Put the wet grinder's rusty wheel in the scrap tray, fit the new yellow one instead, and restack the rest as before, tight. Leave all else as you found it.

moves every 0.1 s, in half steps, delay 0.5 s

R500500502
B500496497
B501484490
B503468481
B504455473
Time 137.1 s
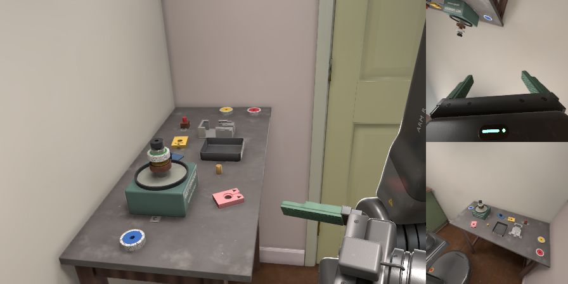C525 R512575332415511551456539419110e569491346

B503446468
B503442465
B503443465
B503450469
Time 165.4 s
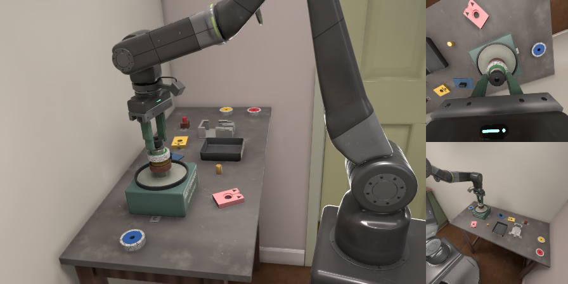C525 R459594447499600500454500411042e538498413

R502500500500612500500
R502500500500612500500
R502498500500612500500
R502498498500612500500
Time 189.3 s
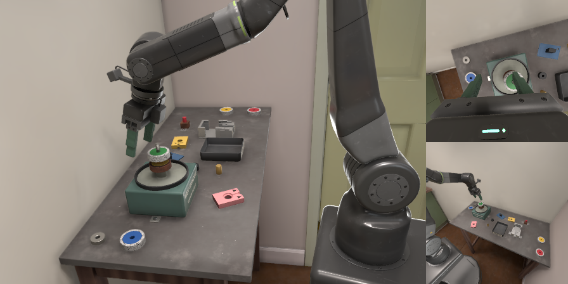C525 R452591440471595511534500594069e548494408

hold
hold
hold
hold
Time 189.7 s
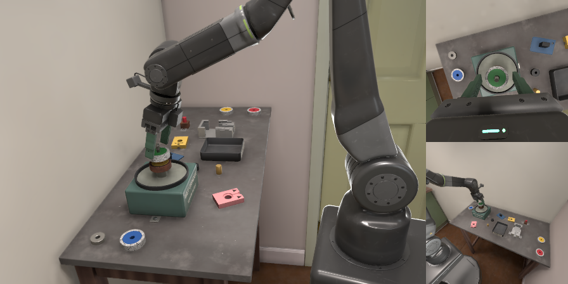C525 R459599447473596510534500594069e547494410

hold
hold
R500500500
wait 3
R502498498500500500475
hold
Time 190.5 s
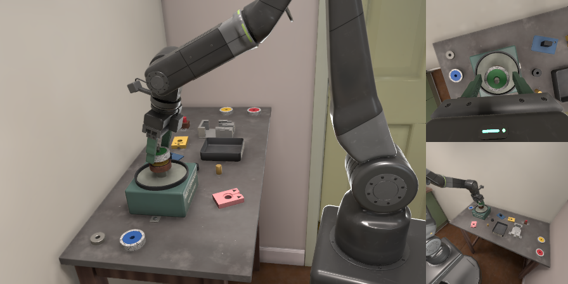C525 R459601447473596510534500594069e546495410

hold
hold
hold
hold
R502490500500500500490
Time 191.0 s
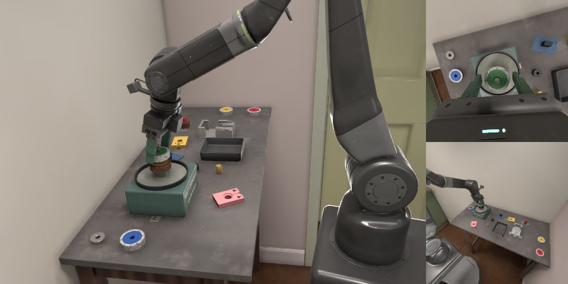C525 R459601447473596510534500594069e546495410

R502474500
R502458500
R502446500
R508446494500498500500
R515454481500494500500
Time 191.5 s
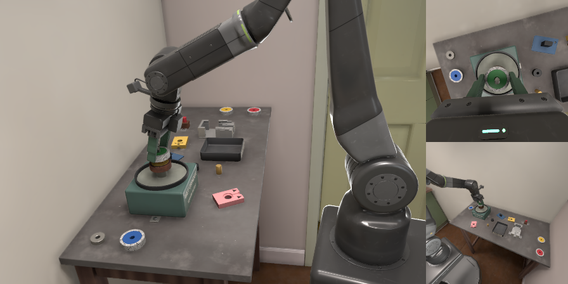C525 R459601447473596510534500594055e546495410

R526474459500492500500
R541498436500490500500
R550524421500488500500
R552542419500486502500
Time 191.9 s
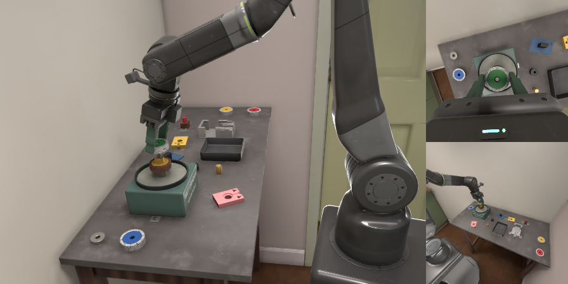C525 R459593447473596510534500594055e550494409

R548554423498486500500
R546564428498486500500
R541572434500486500500
R537580440500486500500
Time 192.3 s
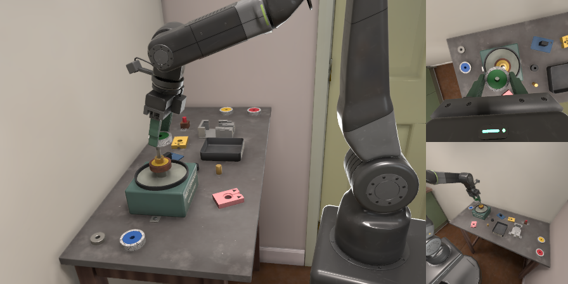C525 R462587441473596509530500595055e558492406

R531586448498486500500
R528592459498486500500
R521592471500488500500
R513586481500492500500
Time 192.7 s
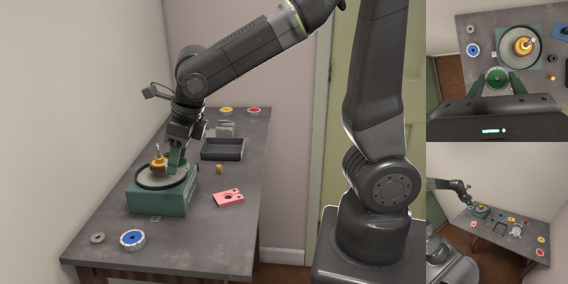C525 R474599423471596506520500598055e565490403

R506568492498494500500
R504544498
R502522500500500500514
R502508500
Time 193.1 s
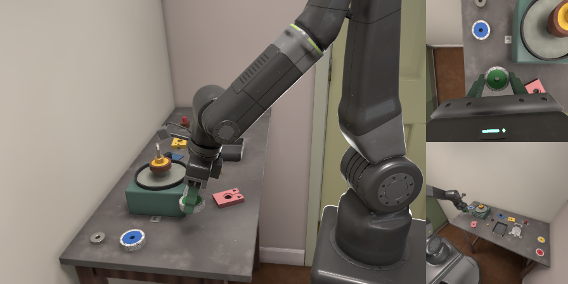C525 R481617411471596503510500600055e558492401

hold
hold
hold
hold
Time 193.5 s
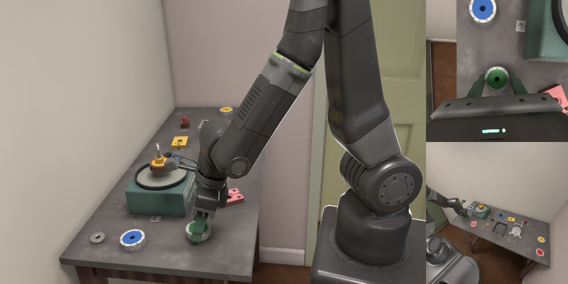C525 R482632409471596501505500600055e543496398

hold
hold
hold
hold
R500480500
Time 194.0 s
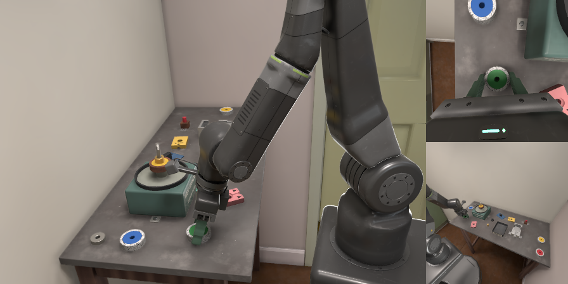C525 R482633409471596501505500600054e542496398

R500458502500502500500
R500428504500506500500
R498404508500510500500
R493392514500512502500
R487392523500512502469
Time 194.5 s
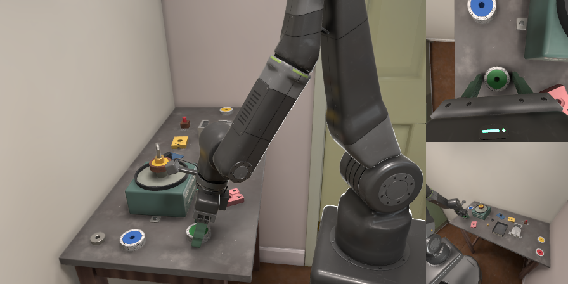C525 R482633409471596502505500600069e542496398

R480396533500512500500
R474402543500512500500
R465414558502512500500
R456430572502512502500
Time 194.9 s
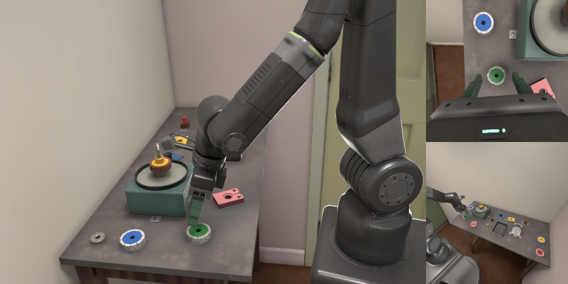C525 R482617410471596503510500599069e557492400

R448458585500512502500
R444486591500512500500
R444518591502514500500
R448544583502512502500
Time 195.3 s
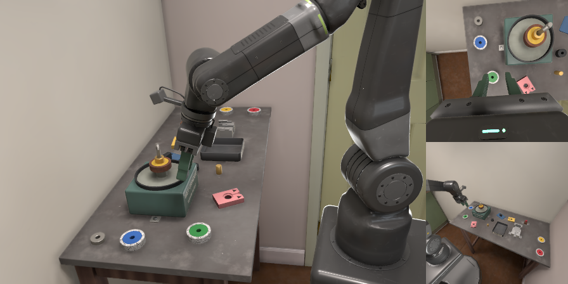C525 R478597416470595505518500598037e571490403

R463564560500510502500
R480572537500508502500
R493558516
R500536504
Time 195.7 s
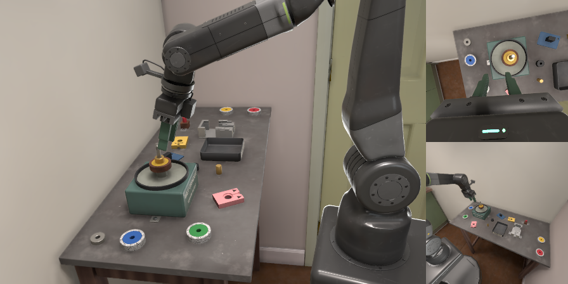C525 R466588435471595508528500596038e564491405

R502516498
hold
hold
hold
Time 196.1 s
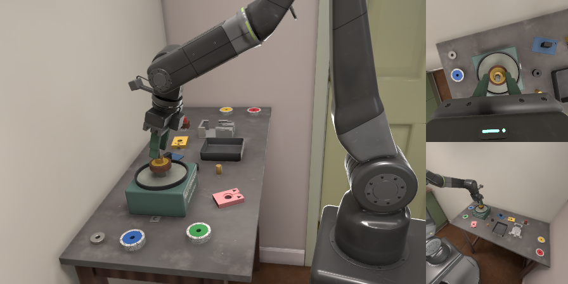C525 R459601447471595510534500594038e548494410

R502498500500500500475
hold
hold
hold
hold
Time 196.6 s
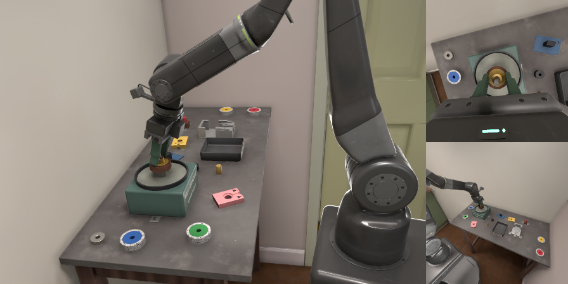C525 R459604447470595511534500594038e545495410

hold
R502492498500500500490
R502476498
R502458500
R502446500
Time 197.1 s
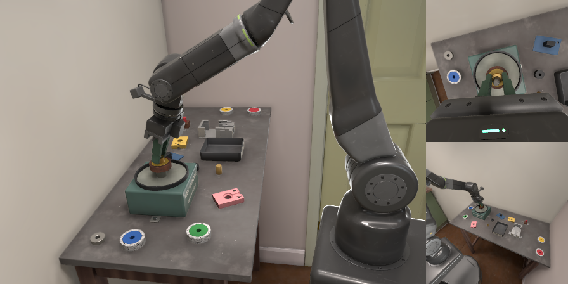C525 R459604447470595511534500594023e545495410

R502442500
R502440500
R503448488500496500500
R504462470500492500500
R507488444500490500500
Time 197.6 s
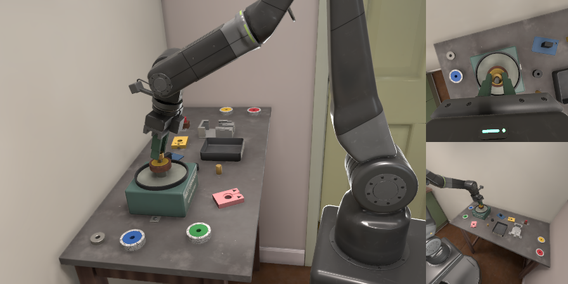C525 R459600447471595510534500594023e548494410

R510514421500486500500
R513536407500484500500
R513548405500482500500
R514558411500482500500
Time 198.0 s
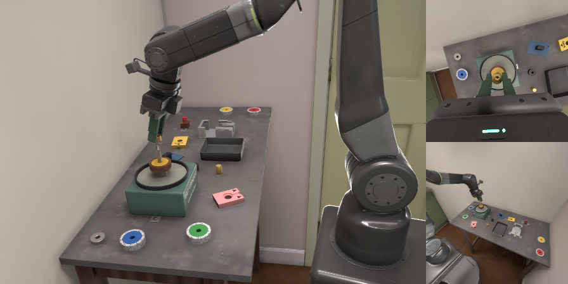C525 R459589447470595510534500594023e554493408

R512566417500482500500
R512572421498484500500
R510578427498484500500
R509584435498482500500
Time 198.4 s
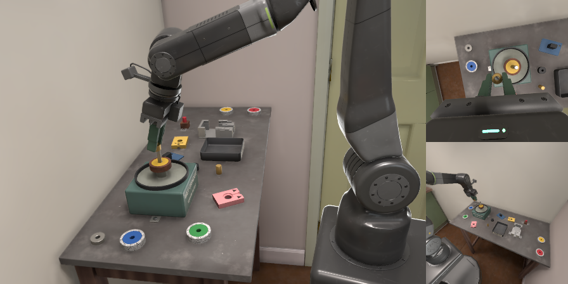C525 R460589434470595508525500597023e558492405

R509590445500482500500
R508588460500484500500
R505584474498488500500
R503566488
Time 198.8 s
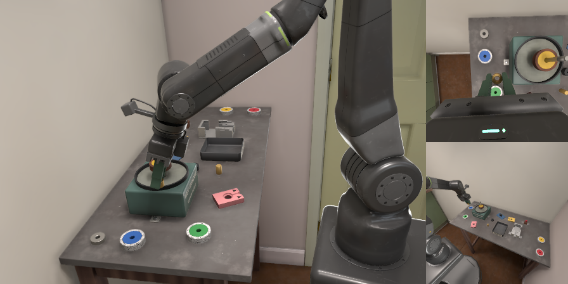C525 R463604413469595504512499599023e554492401

R504544496500496500500
R502522500500498502514
hold
hold
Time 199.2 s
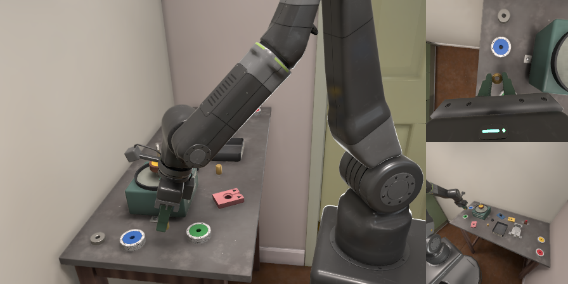C525 R465620402469595501500499600023e542496396

hold
hold
hold
hold
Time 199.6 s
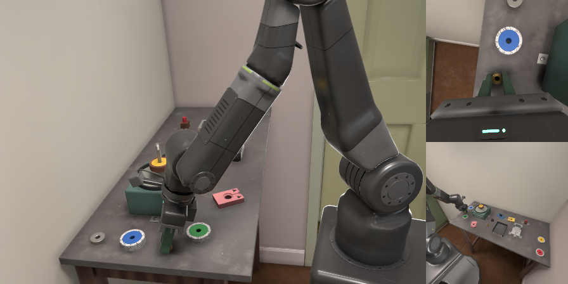C525 R465633399469595499496500600023e533500394

hold
R502480500500502500500
R502458502500504500500
R501430510500508500500
R499410522500514500500
R496400538500518500500
R495402552500518500533
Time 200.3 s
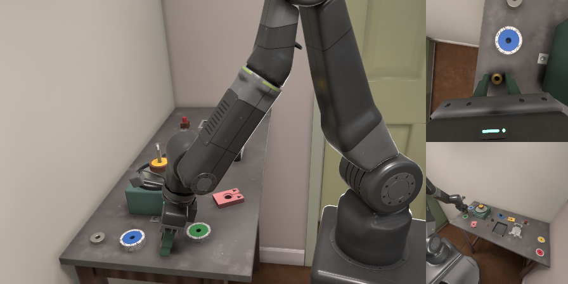C525 R465633399468595499496500600037e533500394

R493410564500518500500
R492418575502518500500
R488430585502518500500
R487442593500520500500
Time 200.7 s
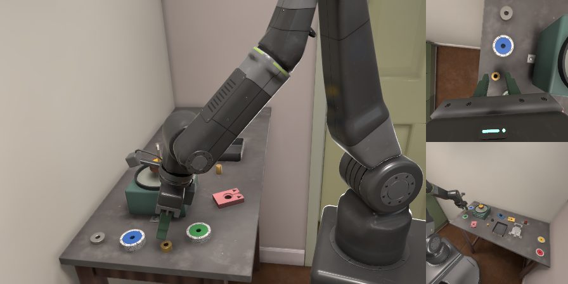C525 R464620401468595501502500600037e544495397

R487458601500520502500
R487478605502518502500
R489512595502516500500
R490544579502516500500
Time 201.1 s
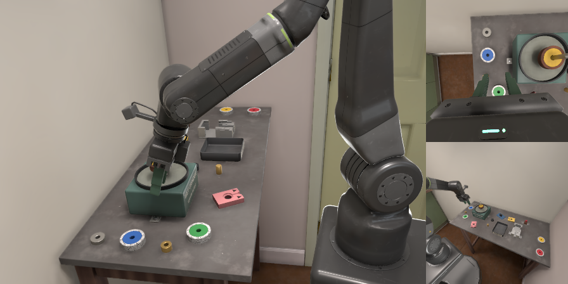C525 R463601414469595505515500599047e556492402

R495568550502514500500
R499576526500510500500
R500560508
R502536502
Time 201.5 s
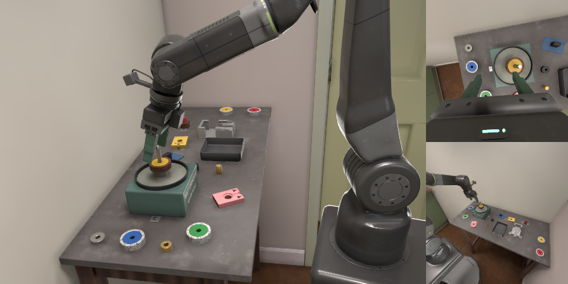C525 R460592432469595508527500596070e556492406

R502514498
R502504498
hold
hold
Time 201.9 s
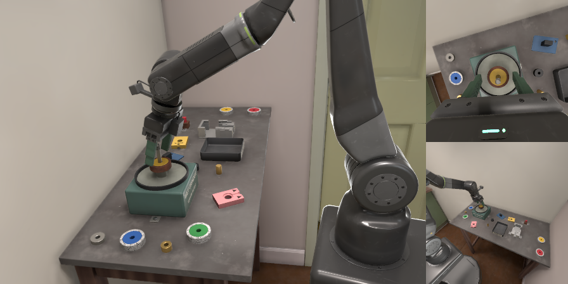C525 R459602447470595512537500593070e545495410

R502498500500500500475
hold
hold
hold
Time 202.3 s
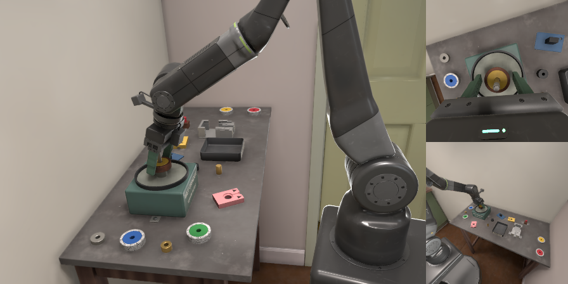C525 R458609447470595512538500592070e542496411

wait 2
R502494500500500502490
R502484500500500502490
R502474500
R502468500
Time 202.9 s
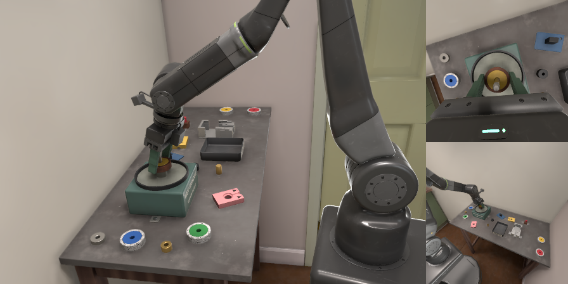C525 R458609447470595512538500592055e542496411

R502464500502500502500
R502466500
R504456498
hold
hold
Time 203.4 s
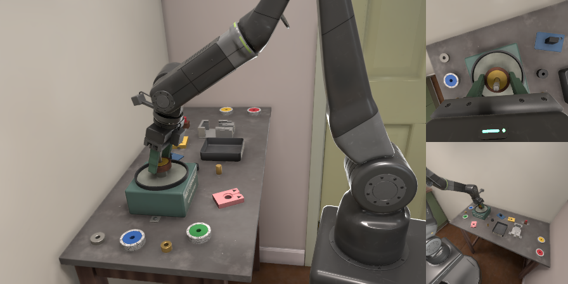C525 R458609447471595512538500592054e543496411

hold
R504470498
R504454498
R504440498
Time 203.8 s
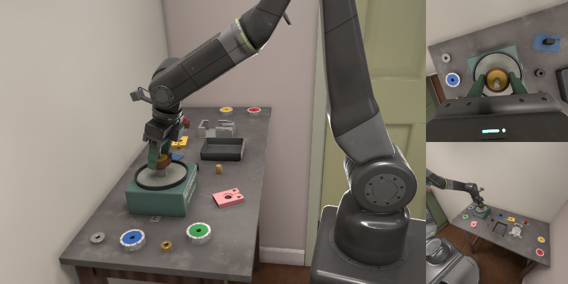C525 R458605447471595513538500592054e545495410

R504434498
R504432498
R506432502
R515432513500506502500
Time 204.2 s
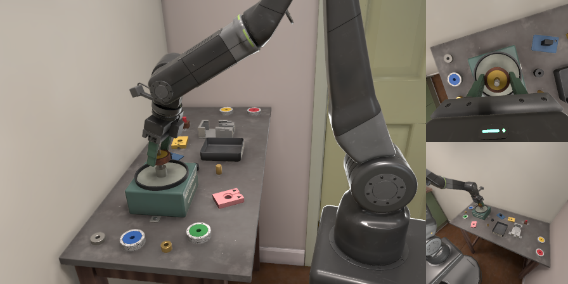C525 R458603447471595513538500592054e546495410

R530448531500510500500
R537496558500514498500
R548514580500518498500
R559518589500520498500
